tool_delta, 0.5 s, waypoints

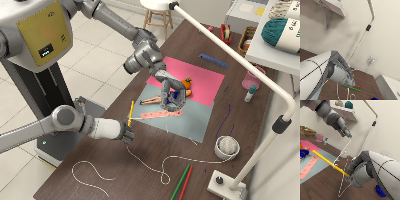R -85 706 438, 37 91 19, 92 -33 -23, 3, tips 17 41 134, 25 60 135, 6 61 135, -11 56 132. L 71 596 464, -14 50 -85, -99 -1 16, 0, tips 19 -46 122, 20 -56 122, 7 -48 68, -11 -47 60. Camera 833, 0 76 65, 100 0 0

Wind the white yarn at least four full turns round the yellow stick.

R500500500500500500498t495514495i499492497m500495498 L381474529501500500500t503477488i505521486m500500500r500501500
